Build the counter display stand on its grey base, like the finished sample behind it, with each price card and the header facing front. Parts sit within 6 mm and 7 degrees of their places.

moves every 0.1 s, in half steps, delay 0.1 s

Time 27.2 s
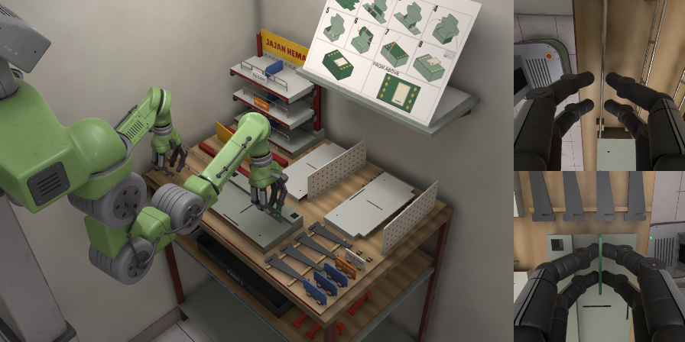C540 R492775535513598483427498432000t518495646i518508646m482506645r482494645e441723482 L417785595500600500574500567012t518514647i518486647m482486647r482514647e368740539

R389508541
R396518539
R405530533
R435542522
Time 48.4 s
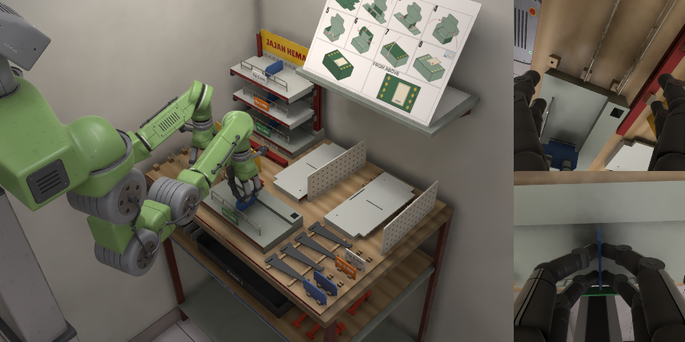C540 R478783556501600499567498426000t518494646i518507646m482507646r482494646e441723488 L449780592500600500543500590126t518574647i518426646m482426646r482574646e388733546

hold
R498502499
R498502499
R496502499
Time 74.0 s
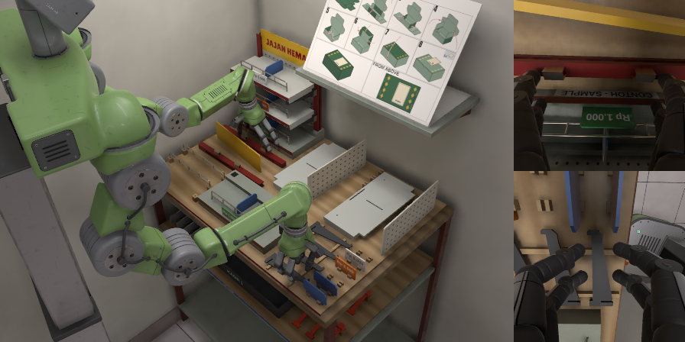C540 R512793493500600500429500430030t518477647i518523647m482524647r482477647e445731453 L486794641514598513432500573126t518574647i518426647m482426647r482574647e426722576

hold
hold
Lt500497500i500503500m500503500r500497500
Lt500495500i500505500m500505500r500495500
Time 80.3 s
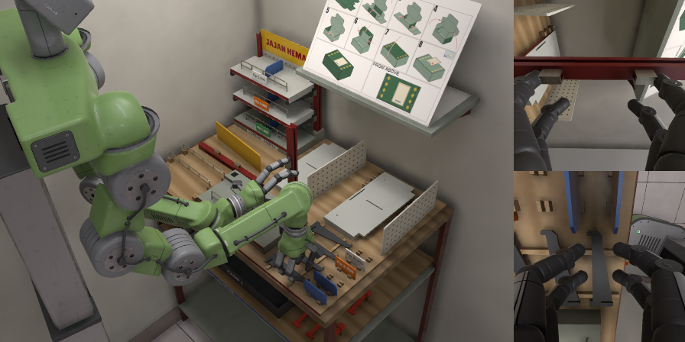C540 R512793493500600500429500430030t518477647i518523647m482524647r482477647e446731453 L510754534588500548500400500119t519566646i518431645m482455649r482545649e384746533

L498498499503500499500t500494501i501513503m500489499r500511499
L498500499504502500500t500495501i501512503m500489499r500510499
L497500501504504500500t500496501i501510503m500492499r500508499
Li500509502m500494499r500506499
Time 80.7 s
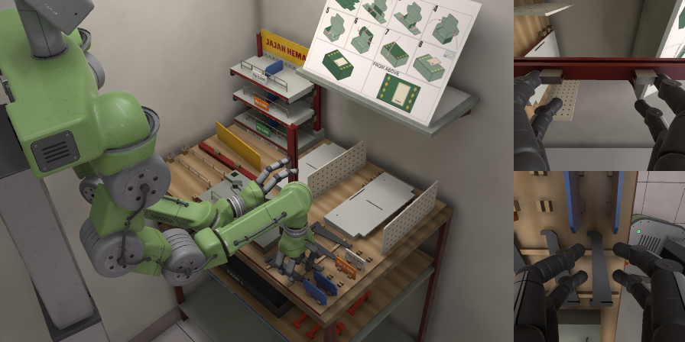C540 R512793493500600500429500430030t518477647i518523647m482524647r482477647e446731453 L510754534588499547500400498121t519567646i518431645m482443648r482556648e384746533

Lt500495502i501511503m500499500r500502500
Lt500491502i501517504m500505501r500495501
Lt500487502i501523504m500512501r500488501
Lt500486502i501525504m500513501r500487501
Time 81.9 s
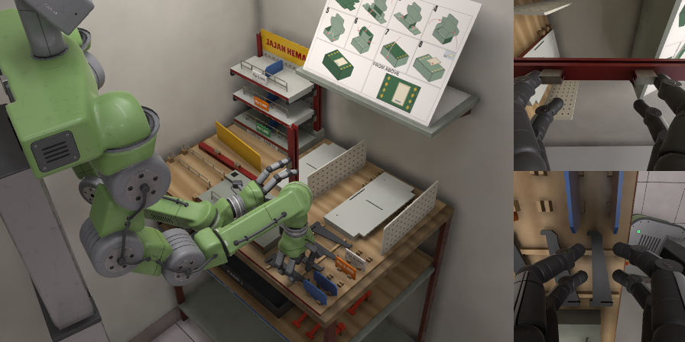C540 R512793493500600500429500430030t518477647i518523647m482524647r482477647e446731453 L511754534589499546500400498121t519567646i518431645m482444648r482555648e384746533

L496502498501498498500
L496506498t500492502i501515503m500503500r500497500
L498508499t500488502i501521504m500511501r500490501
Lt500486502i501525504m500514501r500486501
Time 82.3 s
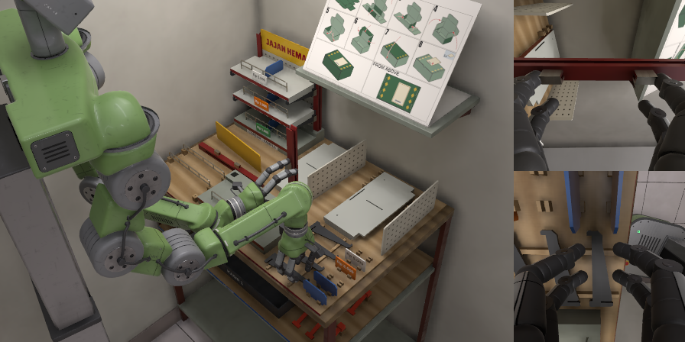C540 R512793493500600500429500430030t518477647i518523647m482524647r482477647e446731453 L510755534588498547499400498120t519567646i518431645m482444648r482555648e384746533

Li501525504m500511501r500489501
Li501525504
Lt500489502i501521504m500499500r500501500
L496502500t500493502i501516504m500492500r500508500
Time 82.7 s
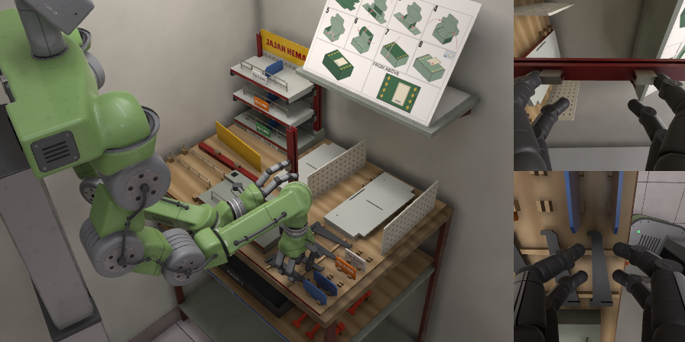C540 R512793493500600500429500430030t518477647i518523647m482524647r482477647e446731453 L510756534588498547499400498119t519566646i518431645m482455649r482545649e384746533

L497518501t500494501i501513503m500489499r500510499
L498536499t500495501i501511502m500490499r500510499
L498544499i501510502m500493499r500507499
L498540499t500495501i501509502m500495499r500506499
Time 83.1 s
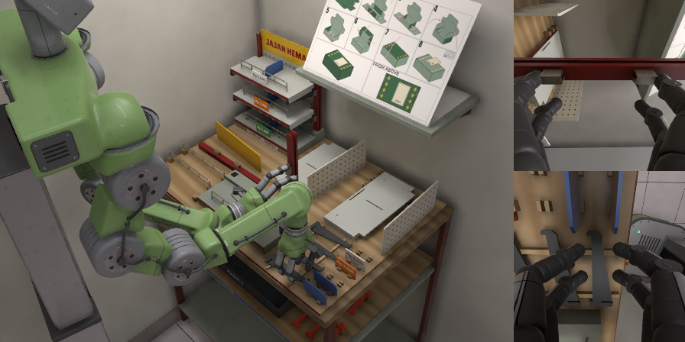C540 R512793493500600500429500430030t518477647i518523647m482524647r482477647e446731453 L510762534588498547499400498121t519568646i518431645m482443648r482556648e385746533

L497524501t500494502i501511503m500499500r500502500
L496508498499500502500t500491502i501517504m500505501r500495501
Lt500486502i501523504m500512501r500488501
Lt500485503i501524504m500513501r500487501
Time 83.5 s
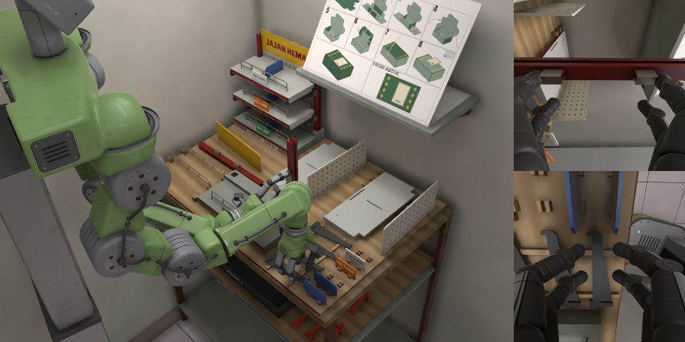C540 R512793493500600500429500430030t518477647i518523647m482524647r482477647e446731453 L510765534588498547499400498119t519567646i518432646m482449649r482551648e386747533

Lt500489502i501518503m500507500r500493500
Lt500497501i500506502m500496500r500504500
Lt500501500i500499500m500490500r500509500
L496498498t500502500i500498500m500490500r500510500
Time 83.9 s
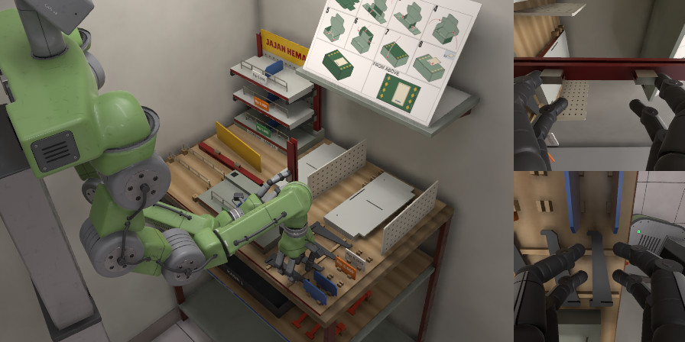C540 R512793493500600500429500430030t518477647i518523647m482524647r482477647e446731453 L510765534588498547499400498123t519569646i518430645m482447649r482552649e386747533

Lt500502500i500498500m500493500r500507500
Lt500502500i500498500m500495500r500505500
Lt500504500i500496501m500491500r500509500
L497500501t500505501m500486499r500515499
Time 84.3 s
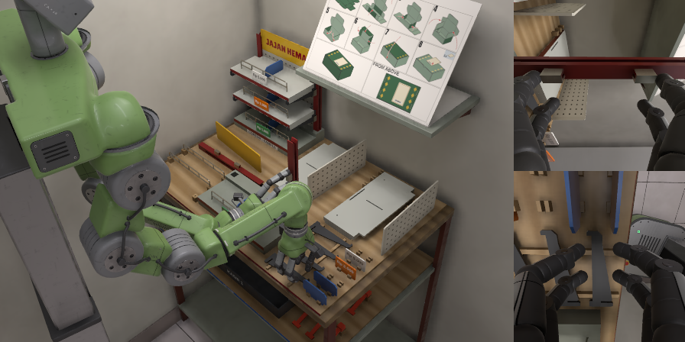C540 R512793493500600500429500430030t518477647i518523647m482524647r482477647e446731453 L510765534588498547499400498126t519572646i518427645m482440649r482559649e386747533

L494500500m500488498r500514498
L478500491t500501500i500501500m500492498
L462498482498498499500t500499500i500501501
L447494482491492501500
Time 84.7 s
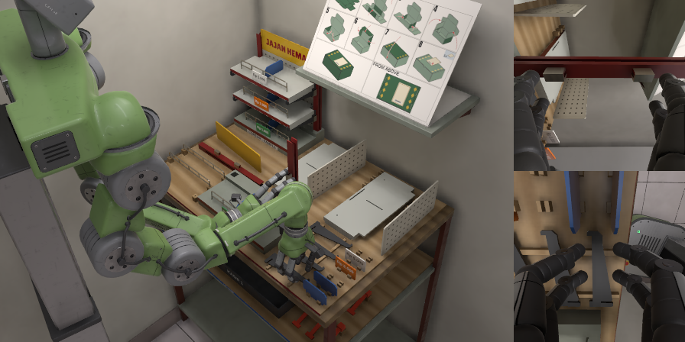C540 R512793493500600500429500430030t518477647i518523647m482524647r482477647e446731453 L506765532588499547500400498126t519575646i518425646m482427647r482573647e383747534

L442486493480484502500
L445480523466474508500i500501500r500501500
L452476554459466511500m500499500
L460478581454462511500
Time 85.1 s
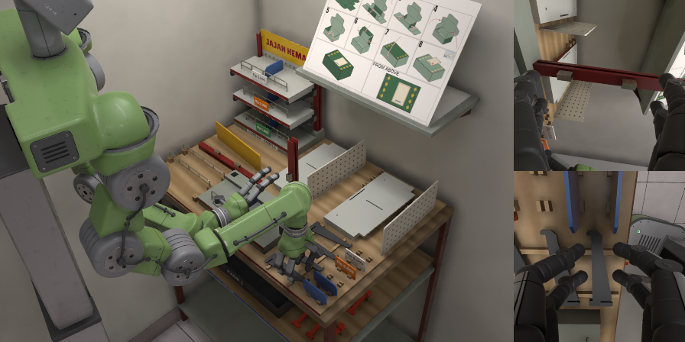C540 R512793493500600500429500430030t518477647i518523647m482524647r482477647e446731453 L494762539577517562503403523126t519574646i518426647m482426647r482574647e379745536

L466484598453460509500
L469492606454458507500
L470500609455458505500
L471508607453458504500
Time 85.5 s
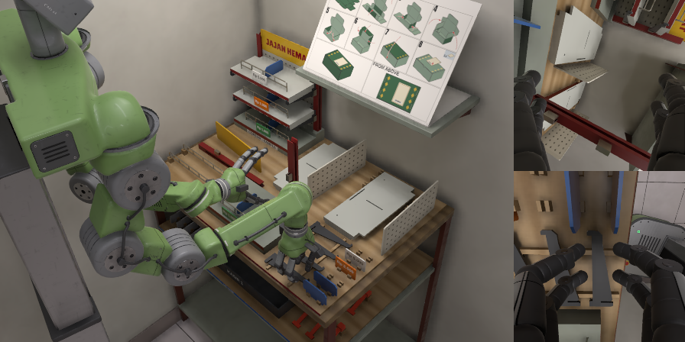C540 R512793493500600500429500430030t518477647i518523647m482524647r482477647e446731453 L488762558559540570498414551126t519574646i518426647m482426647r482574647e377744535

L472512603454458502500
L471518601454458502500
L470522600454458502500
L466528598454458502500
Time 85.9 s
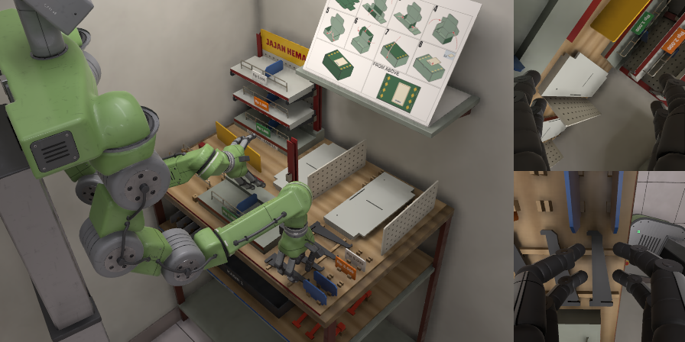C540 R512793493500600500429500430030t518477647i518523647m482524647r482477647e446731453 L482766579538564567481435574126t519574646i518426647m482426647r482574647e383743532

L465530596454458502500
L460534596454460502500
L458536597454460501500
L454536600453460498500
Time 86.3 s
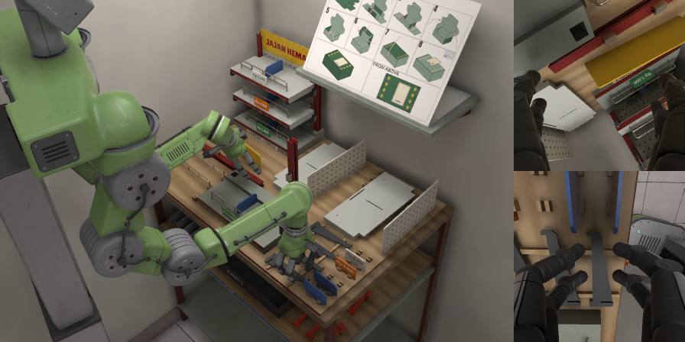C540 R512793493500600500429500430030t518477647i518523647m482524647r482477647e446731453 L474774598520585549459461583126t519574646i518426647m482426647r482574647e394742536

L452534599453462498500
L454536596452464495500
L459540585455468494500
L470544557466476494500
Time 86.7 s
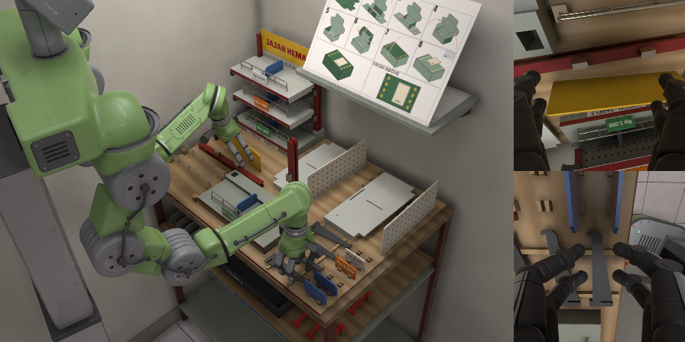C540 R512793493500600500429500430030t518477647i518523647m482524647r482477647e446731453 L464784619514597519436494576126t519574646i518426647m482426647r482574647e403739550

L483546530479484498500
L492530508489492500500
hold
L499498497
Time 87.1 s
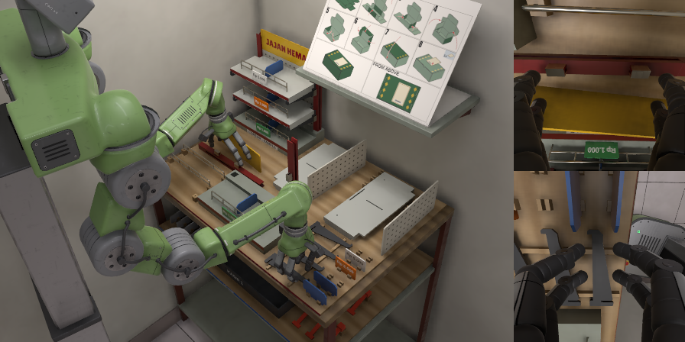C540 R512793493500600500429500430030t518477647i518523647m482524647r482477647e446731453 L463789621514598512432500573126t519574646i518426647m482426647r482574647e405738555

hold
L500502500
L501516498502500501500
L501530498
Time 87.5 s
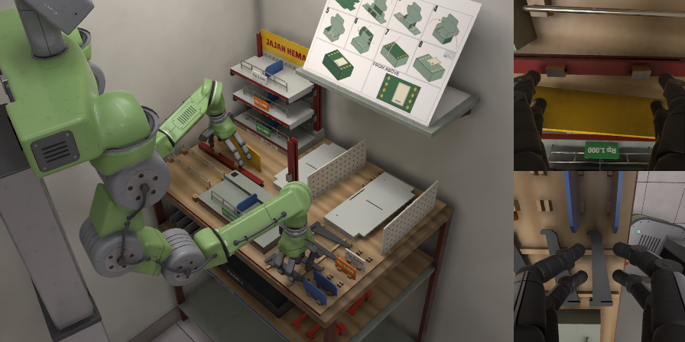C540 R512793493500600500429500430030t518477647i518523647m482524647r482477647e446731453 L463791621513598513432500573126t519574646i518426647m482426647r482574647e405738555

L501524498
hold
hold
hold
Lt500494500i500506500m500506500r500494500
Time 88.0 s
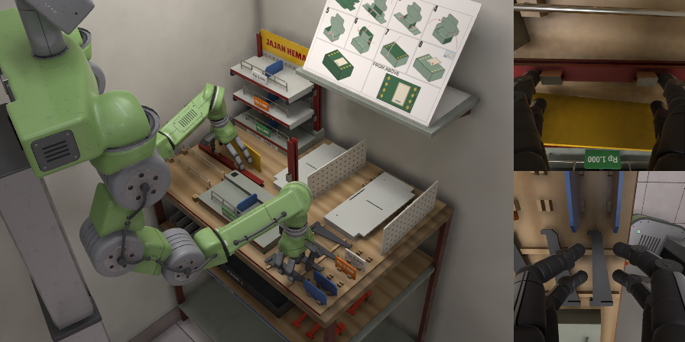C540 R512793493500600500429500430030t518477647i518523647m482524647r482477647e446731453 L463794621513598513432499573126t519574646i518426646m482426647r482574647e405739554

Lt500488500i500511500m500511500r500489500
Lt500488500i500512500m500511500r500489500
Lt500497501i500502502m500500501r500500501
Lt500497503i500509505m500502503r500497503
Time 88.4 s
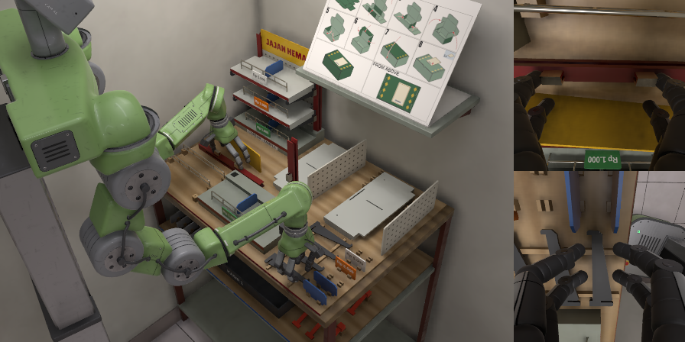C540 R512793493500600500429500430030t518477647i518523647m482524647r482477647e446731453 L463794621513598513432499573121t519567646i518430645m482436647r482564647e405739554

Lt500493504i500517506m500509504r500491504
L497492497t500492503i500519504m500513503r500487503
L496478498t500489502i500519503m500512501r500488501
L498474499t500488502i500516502m500507500
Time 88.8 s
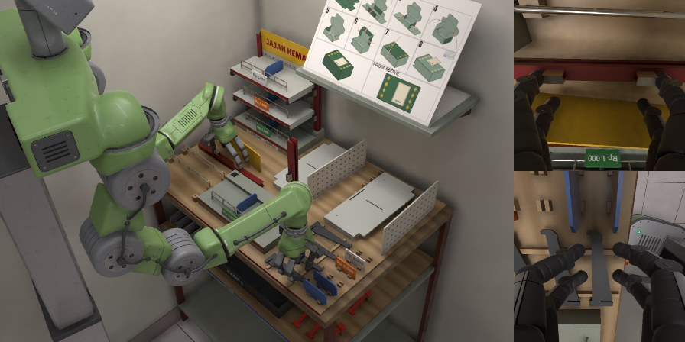C540 R512793493500600500429500430030t518477647i518523647m482524647r482477647e446731453 L463791621513598513432499573120t519569647i518433648m482447651r482552651e405739554

L500480500t500487502
hold
hold
Lt500489502i500518503
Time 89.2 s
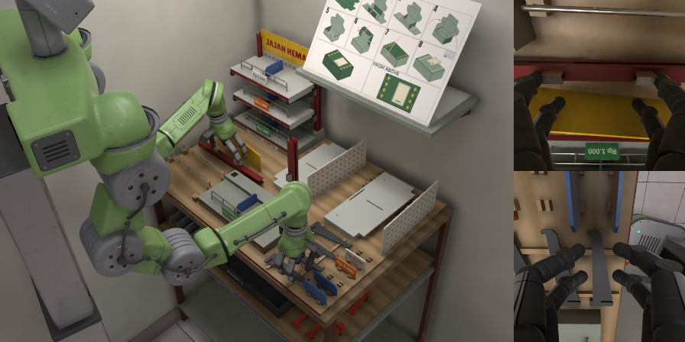C540 R512793493500600500429500430030t518477647i518523647m482524647r482477647e446731453 L463790621513598513432499573120t519568647i518432647m482449651r482550651e405738554

hold
L501490498
L502462494500504504500
L506432490500510511500
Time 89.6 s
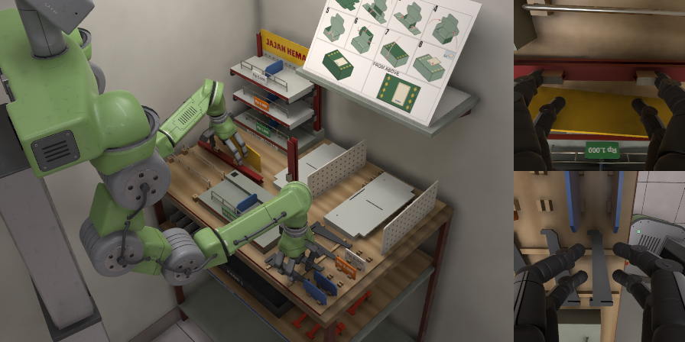C540 R512793493500600500429500430030t518477647i518523647m482524647r482477647e446731453 L463787621512598513433499574120t519568647i518432647m482449651r482550651e405738555

L511412479499520523500
L517408468499528534500
L519420465504538536500
L517436464511546537500
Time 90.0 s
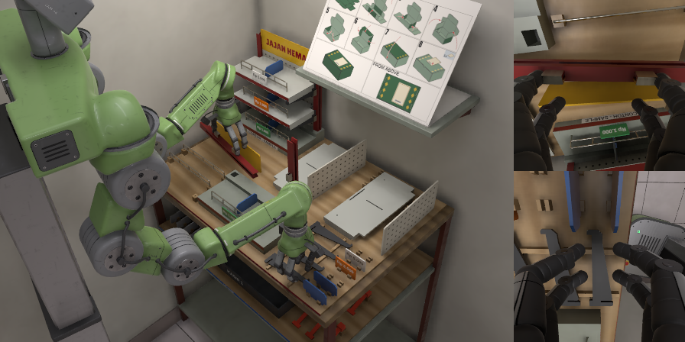C540 R512793493500600500429500430030t518477647i518523647m482524647r482477647e446731453 L466769615493599515454483587120t519568647i518432647m482449651r482550651e414729557

L509452467513550536500
L506456470514550534500
L504466476512550533500
L505470478510552532500
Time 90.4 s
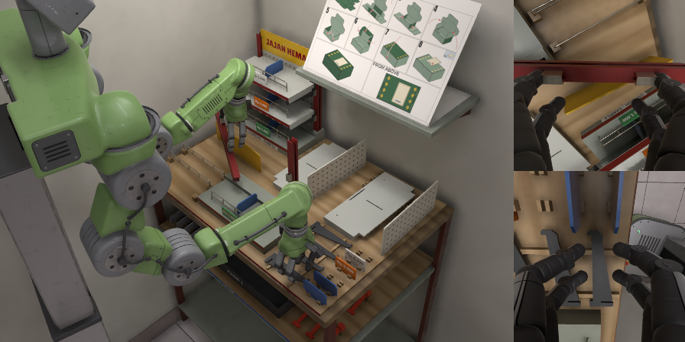C540 R512793493500600500429500430030t518477647i518523647m482524647r482477647e446731453 L468761610478593530494468594120t519568647i518432647m482449651r482550651e418723552

L504474480510552532500
L501478481510550534500
L501480483510550534500
L500482485510550534500
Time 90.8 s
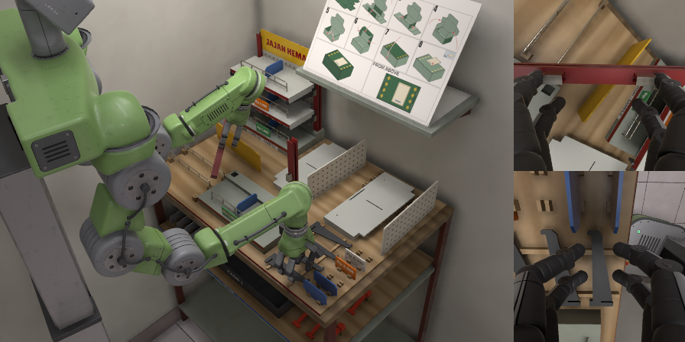C540 R512793493500600500429500430030t518477647i518523647m482524647r482477647e446731453 L468757607471585544531465588120t519568647i518432647m482449651r482550651e418720547

L500482485510550534500
L499484487507550535500
L497486486506548537500
L497488486508548538500
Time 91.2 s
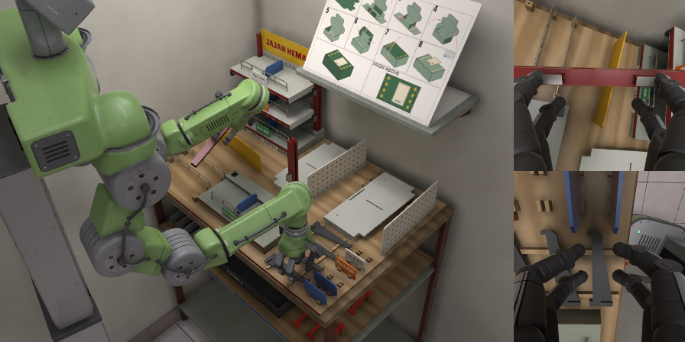C540 R512793493500600500429500430030t518477647i518523647m482524647r482477647e446731453 L468753605469574559568473568120t519568647i518432647m482449651r482550651e415720543

L496488488508548538500
L496488488508548538500
L496490488510546539500
L495492487510546539500t500487501i500519501m500506498r500494498
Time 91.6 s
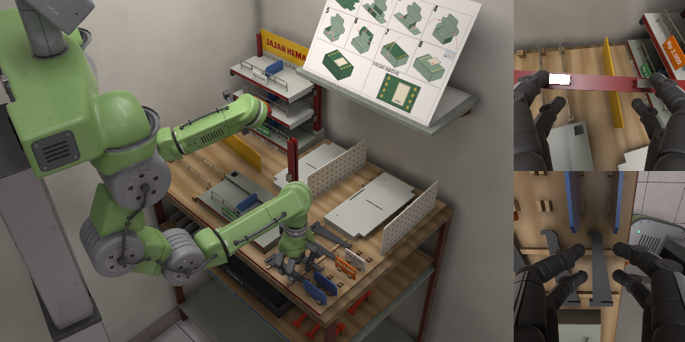C540 R512793493500600500429500430030t518477647i518523647m482524647r482477647e446731453 L468751603474562574592493539097t519559649i518446649m482449651r482550651e410721538

L494494489509546541500t500491499i500511499m500507498r500493498
L494494489509544541500t500505497i500490497m500487496r500513496
L493494491511544541500t500508498m500486497r500515497
L493494491510534532500t500509499i500486498m500487498r500514498
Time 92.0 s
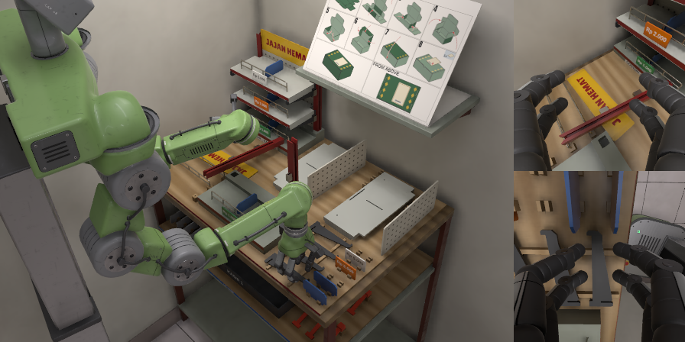C540 R512793493500600500429500430030t518477647i518523647m482524647r482477647e446731453 L467749601484549586597523505100t519559647i518443647m482442647r482557647e402722535

L495496496507516516500m500495499
Lt500501500
hold
Lt500496500i500501500m500500499r500499500
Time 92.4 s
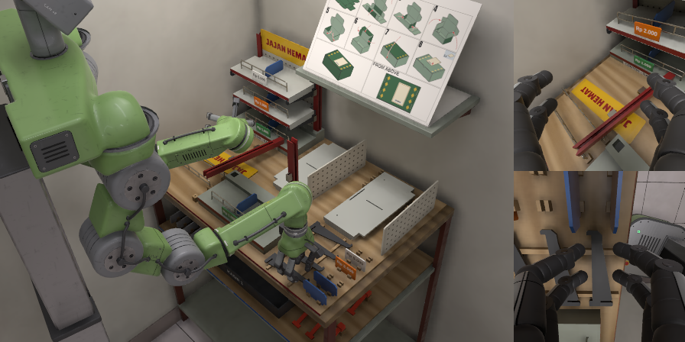C540 R512793493500600500429500430030t518477647i518523647m482524647r482477647e446731453 L467749600486547587596526502105t519561647i518439647m482440647r482560647e400723534

L502504501499490493500t500489500i500507500m500506500r500494500
L504510506495476485500t500487500i500512500m500512500r500489500
L508518512495462476500i500512500m500512500r500489500
L513526516494454472500i500512500m500512500r500489500
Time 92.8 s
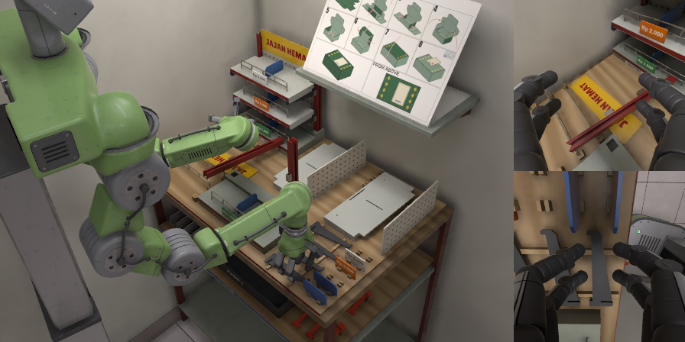C540 R512793493500600500429500430030t518477647i518523647m482524647r482477647e446731453 L468751602477550583597518516083t519549647i518449647m482449647r482551647e407722536

L515528517493450469500t500498500i500512500m500512500r500489500
L514526514492448466500t500497500i500512500m500512500r500488500
L508522512492448466500t500494500i500512500m500512500r500488500
L505518513492448466500t500492500i500512500m500512500r500488500
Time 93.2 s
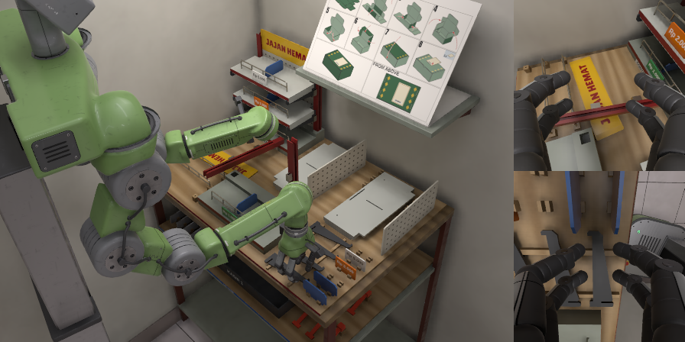C540 R512793493500600500429500430030t518477647i518523647m482524647r482477647e446731453 L471758605460562567584496554063t519543647i518465647m482464647r482537647e420720541

L505516513491450468500t500492500i500512500m500512500r500488500
L506516511491450468500t500489500i500505500m500505500r500495500
L506516511494450467500t500488500i500505500m500505500r500494500
L506514511494448467500t500492500i500501500m500501500r500499500
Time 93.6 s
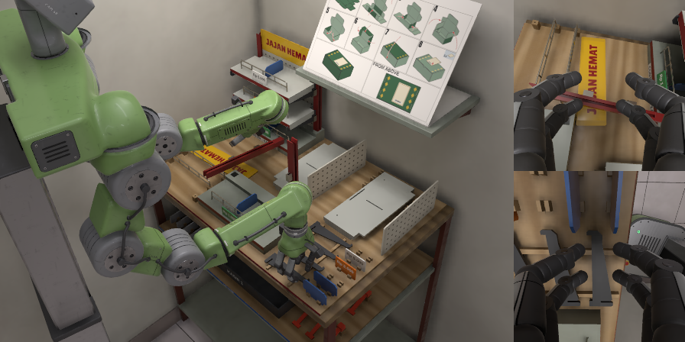C540 R512793493500600500429500430030t518477647i518523647m482524647r482477647e445731453 L472762607454574550560484578044t519532647i518472647m482472647r482529647e428717548

L504514510492448466500t500497499i500508498m500509498r500491498
L504514512491450468500t500497500i500502500m500502500r500498500
L504516512491450468500t500496499i500503499m500503499r500496499
L504516512494450467500t500499500i500498501m500498501r500501501
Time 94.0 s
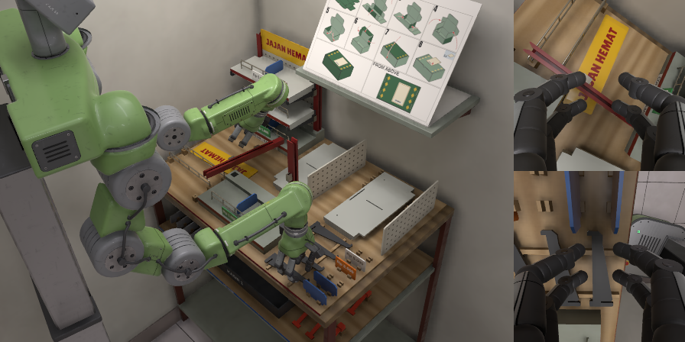C540 R512793493500600500429500430030t518477647i518523647m482524647r482477647e445731453 L474765609458586529523479595034t519527647i518477646m482477646r482524646e431717555

L504516512494448467500t500498500r500501500
L504516512492448466500
L504520512492450466500
L505524515494450467500
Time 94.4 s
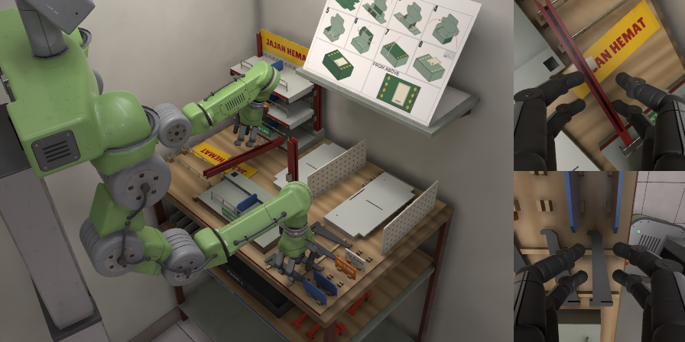C540 R512793493500600500429500430030t518477647i518523647m482524647r482477647e445731453 L476770611472595511482483597034t519525647i518475647m482475647r482525646e429720561

L505532515493450469500
L507538516493450469500
L505548513494458474500
L502552510496468479500
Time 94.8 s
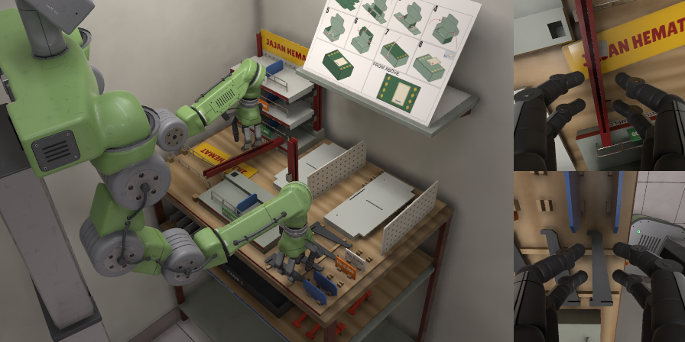C540 R512793493500600500429500430030t518477647i518523647m482524647r482477647e445731453 L478778614490600500448495585033t519525647i518475647m482475647r482525646e425727565

L501540503499480487500
L498518499
L499502497
hold
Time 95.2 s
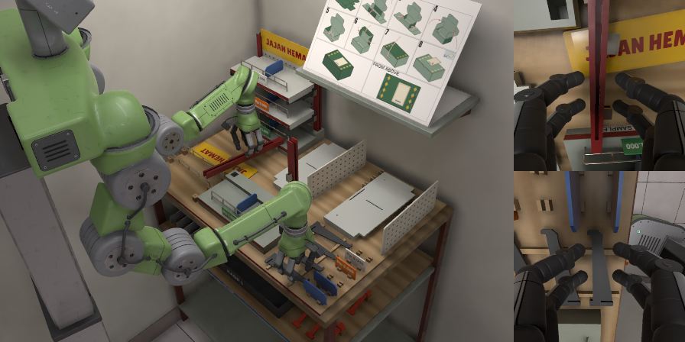C540 R512793493500600500429500430030t518477647i518523647m482524647r482477647e445731453 L478784615496600499440499580033t519525647i518475647m482475647r482525646e423730565

hold
hold
L498512499
L499524497
